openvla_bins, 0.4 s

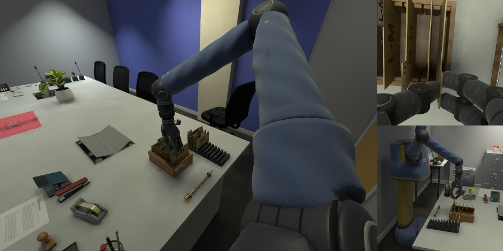R -86 137 851, 8 86 51, 76 28 -58, 0, tips 0 -9 175, 15 9 177, -15 8 177. Base. Head -44 31. Camera 1489, 0 -86 -52

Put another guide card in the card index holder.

130 144 140 125 127 130 1 128 128 128 128 128 128 128 128 128 128 128 128 128 128
